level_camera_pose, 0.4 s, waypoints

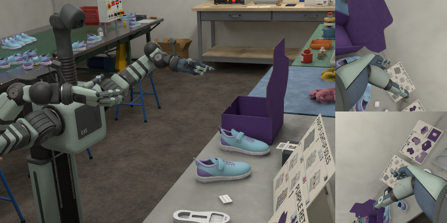R -192 389 1334, 76 -15 63, 63 35 -69, 81, tips 13 -10 103, 18 89 104, 3 90 105, -11 90 102. L 103 451 1731, 39 -17 -91, -86 -42 -29, 60, tips 13 11 103, 13 -89 104, 5 -36 63, -8 -34 56. Base. Camera 843, -2 34 94, 100 6 0
R452597583576485563563535431081t500500500i500500500m500500500r500500500 L526613683539483409414458471060t500500500i500500500m500500500r500500500 B500500500

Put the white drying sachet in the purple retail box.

R452597584 L527625669534503406412465467034t500487495i500516490
